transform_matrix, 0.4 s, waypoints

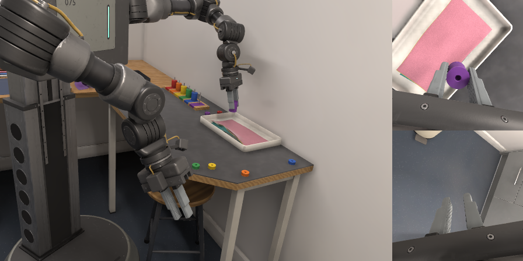R 609 -178 90, 52 6 -85, 85 10 53, 21. L 418 489 132, 27 1 -96, 2 -100 0, 31. Base. Camera 918 -718 563, -44 81 -40, 85 51 10
right matrix: -0.111 0.845 0.523 0.609 0.994 0.096 0.055 -0.178 -0.003 0.526 -0.851 0.090; gripper: 0.021
left matrix: 0.964 0.017 0.266 0.418 0.016 -1.000 0.008 0.489 0.266 -0.004 -0.964 0.132; gripper: 0.031
base: 0.000 0.000 0.000

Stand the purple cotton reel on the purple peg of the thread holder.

right matrix: -0.111 0.845 0.523 0.608 0.994 0.096 0.055 -0.178 -0.004 0.526 -0.850 0.090
left matrix: 0.958 0.125 0.259 0.299 0.121 -0.992 0.033 0.571 0.262 0.000 -0.965 0.132; gripper: 0.021
